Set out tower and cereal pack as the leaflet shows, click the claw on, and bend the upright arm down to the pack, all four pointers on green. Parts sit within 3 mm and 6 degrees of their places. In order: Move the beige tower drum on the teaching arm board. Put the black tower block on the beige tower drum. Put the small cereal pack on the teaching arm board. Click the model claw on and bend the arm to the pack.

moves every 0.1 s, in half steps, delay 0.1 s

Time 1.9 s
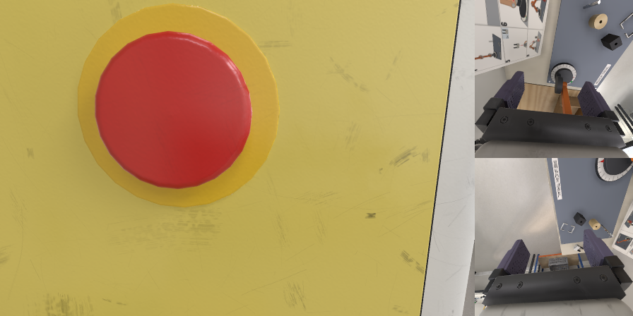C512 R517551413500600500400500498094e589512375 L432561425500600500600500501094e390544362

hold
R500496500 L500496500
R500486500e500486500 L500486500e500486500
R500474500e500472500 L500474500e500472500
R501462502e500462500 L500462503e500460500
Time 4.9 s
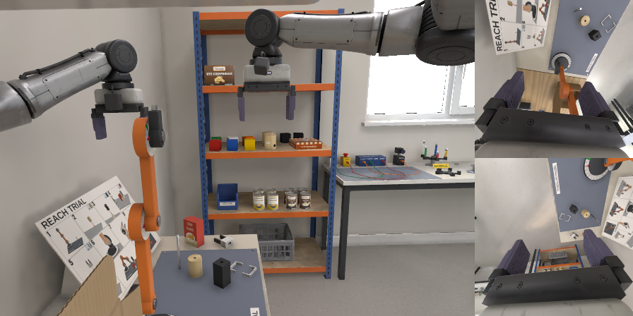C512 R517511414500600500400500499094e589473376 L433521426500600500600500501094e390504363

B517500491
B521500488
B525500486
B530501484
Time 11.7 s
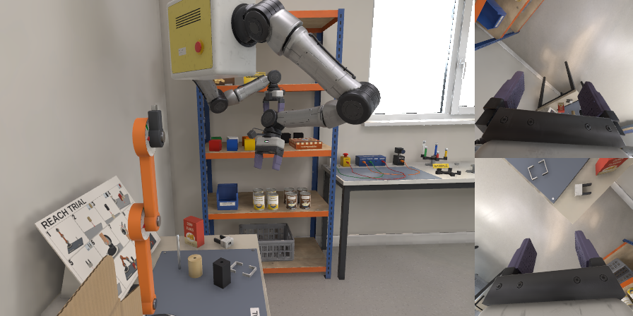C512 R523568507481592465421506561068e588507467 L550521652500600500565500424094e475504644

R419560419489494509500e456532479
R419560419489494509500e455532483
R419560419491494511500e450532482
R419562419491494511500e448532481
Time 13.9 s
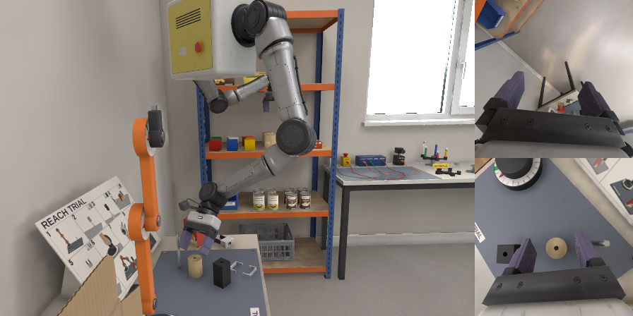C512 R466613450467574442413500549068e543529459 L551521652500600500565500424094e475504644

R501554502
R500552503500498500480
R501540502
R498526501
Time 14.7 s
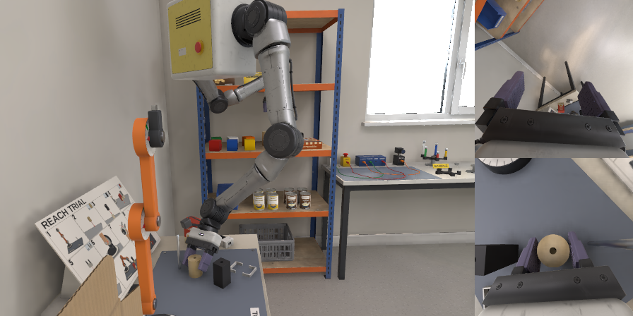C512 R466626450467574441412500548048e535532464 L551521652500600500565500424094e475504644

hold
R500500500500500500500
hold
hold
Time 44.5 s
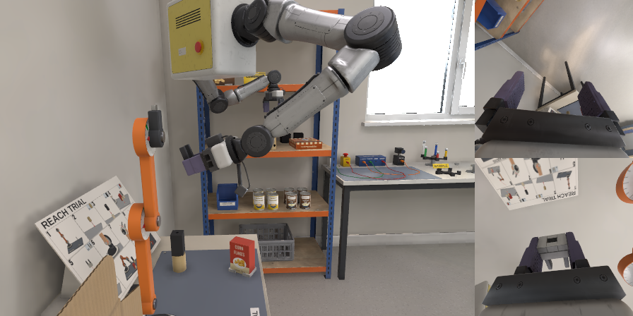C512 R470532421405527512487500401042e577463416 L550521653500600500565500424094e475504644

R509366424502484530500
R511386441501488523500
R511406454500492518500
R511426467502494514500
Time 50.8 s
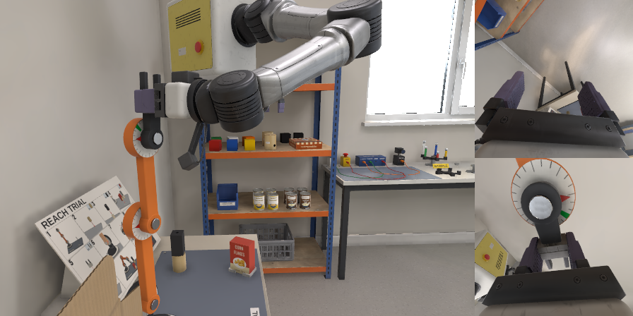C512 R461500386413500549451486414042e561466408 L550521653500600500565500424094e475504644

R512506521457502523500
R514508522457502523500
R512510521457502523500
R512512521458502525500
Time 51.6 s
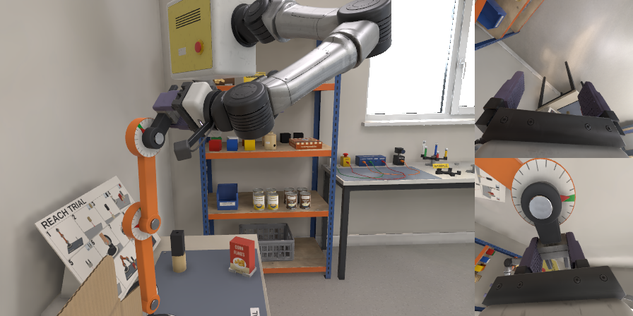C512 R468505398413501549467425443042e569465411 L550521652500600500565500424094e475504644

R536530561463502521500
R537534563463502521500
R536540561464502520500
R535544557467502520500
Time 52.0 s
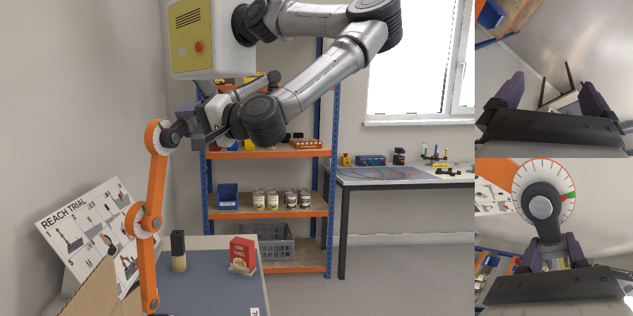C512 R475512411413501549480408467042e575462414 L550521652500600500565500424094e475504644

R531550552467502520500
R530556551469502519500
R529560546469502519500
R526564543469502519500
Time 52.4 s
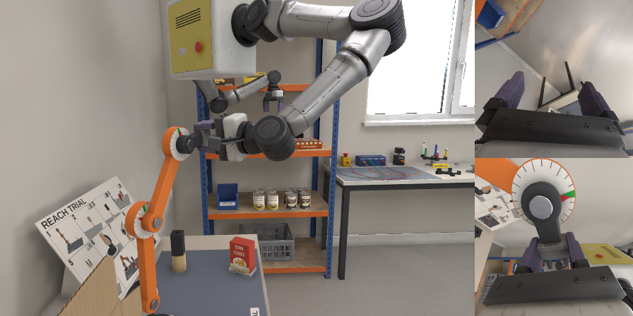C512 R480521420413501549493401489042e576464415 L550521652500600500565500424094e475504644

R522568539469500519500
R518572534469500519500
R516576528469500519500
R512578524470500517500
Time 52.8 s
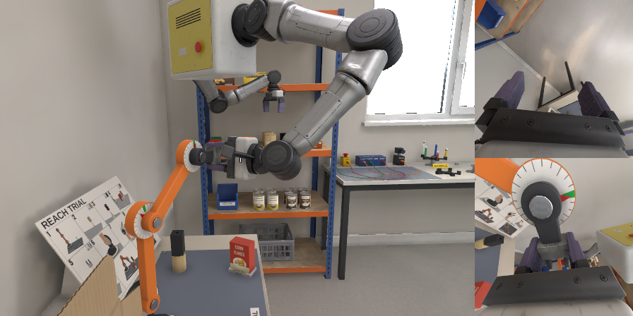C512 R485537429413501550509402519042e576474419 L551521652500600500565500424094e475504644

R510578521470500517500
R507578518470500517500
R510578521470500517500
R512576527472500516500
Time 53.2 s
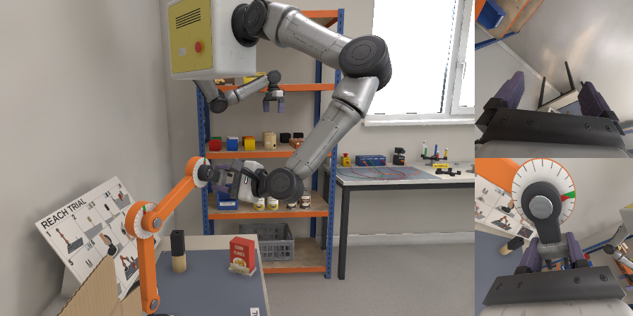C512 R488553433413501549523412542042e573486424 L550521652500600500565500424094e475504644

R517572533473500515500
R520570536473500515500
R521570537475500513500
R518570537475500513500
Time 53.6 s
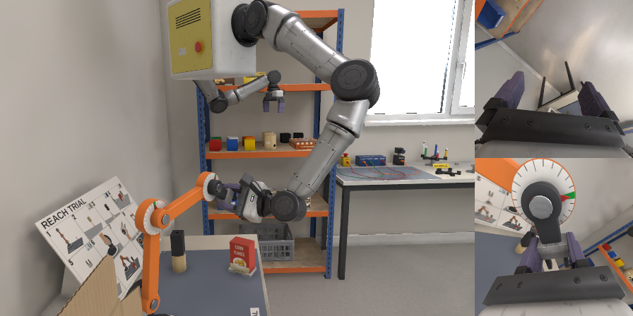C512 R492568440413501549532426559042e571497431 L550521652500600500565500424094e475504644

R517570533475500513500
R514570530476500512500
R512566524479502512500
R508558519482502510500
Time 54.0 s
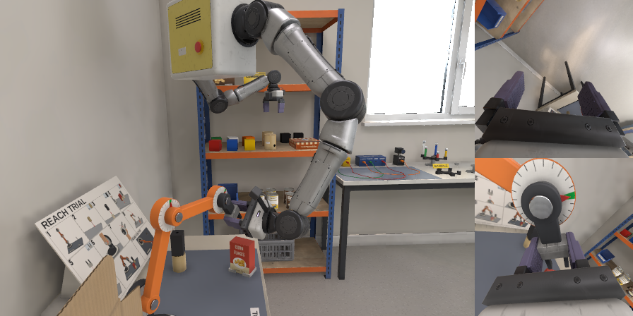C512 R495582446413501549539441571042e567508439 L550521652500600500565500424094e475504644

R506546513485500507500
R503536510488500507500
R502522506493502504500
hold
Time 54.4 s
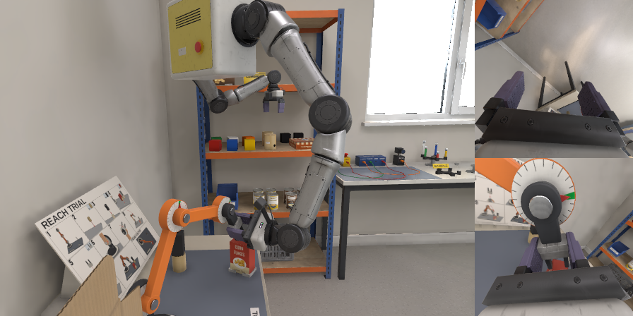C512 R496590448413501548542450576042e562514443 L550521652500600500565500424094e475504644

hold
hold
R500500500500502500524
hold
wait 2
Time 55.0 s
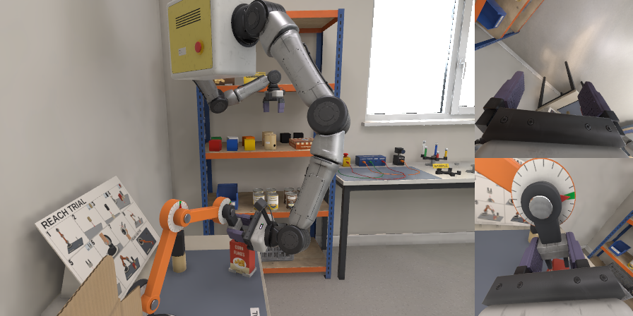C512 R496590448413501549542450576048e561514443 L551521652500600500565500424094e475504644

hold
R500498500
hold
R500500500
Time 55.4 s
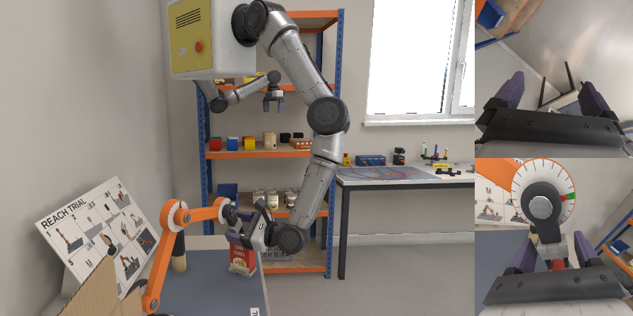C512 R496590448413501549542450576066e562514443 L550521652500600500565500424094e475504644

R512500493
R536500480
R555498469
R558494464
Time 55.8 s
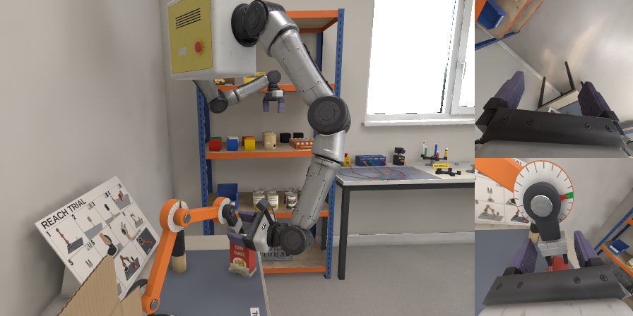C512 R501590445413501549542450576066e563513442 L550521652500600500565500424094e475504644

R553476458501498502500
R546450446504496505500e537464482
R542424436504496507500e544446468
R539410428504496507500e541430452
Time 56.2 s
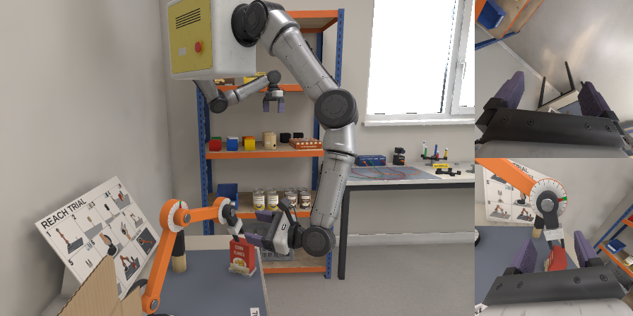C512 R512583435412499548542450576066e569505438 L551521653500600500565500424094e475504644

R538402424505494509500
R538400421505494509500
R539400425505494509500
R536402425505494509500
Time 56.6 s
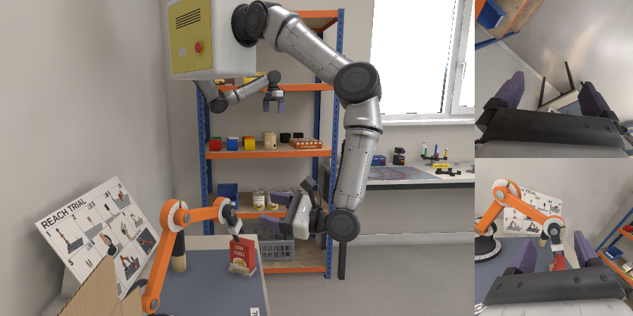C512 R520562419411492544542450576066e577489429 L551521653500600500565500424094e475504645

R532416436505496509500e511440470
R524436451504496507500
R515460469
R507484486
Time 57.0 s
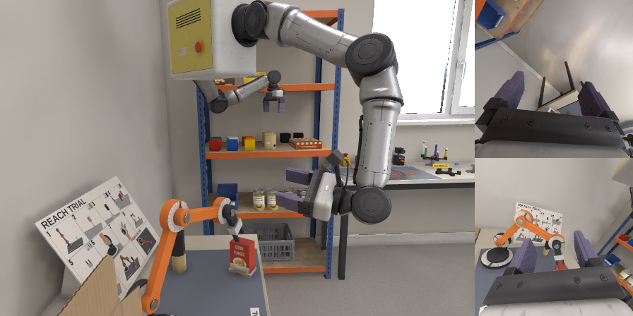C512 R526546406410487541542450576066e579479424 L551521652500600500565500424094e475504644

R500496497
hold
hold
hold
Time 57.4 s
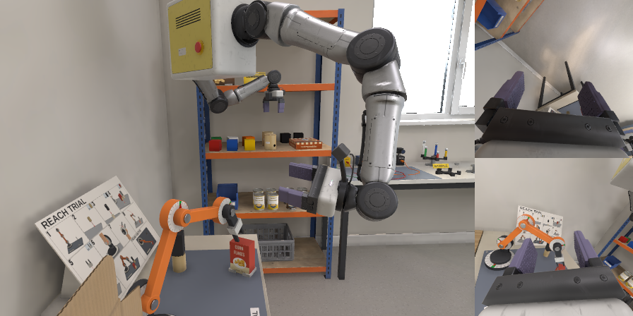C512 R527544406410486541542450576066e579479424 L550521652500600500565500424094e475504644

hold
hold
hold
hold
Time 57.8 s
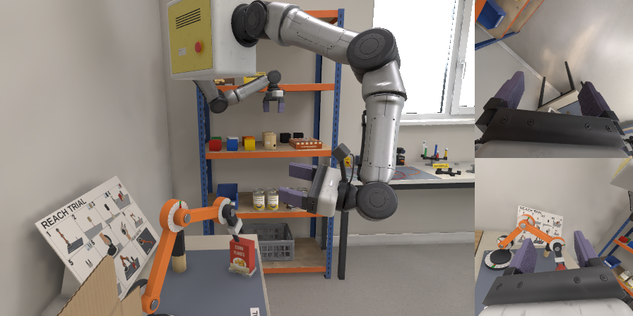C512 R527544406410486541542450576066e579479424 L550521652500600500565500424094e475504644

hold
hold
hold
hold
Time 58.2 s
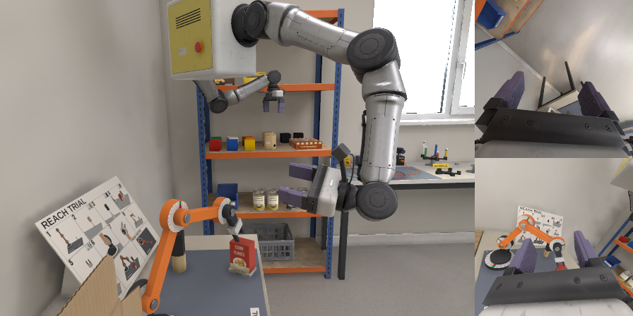C512 R527545406410486541542450576066e579479424 L550521652500600500565500424094e475504644

done
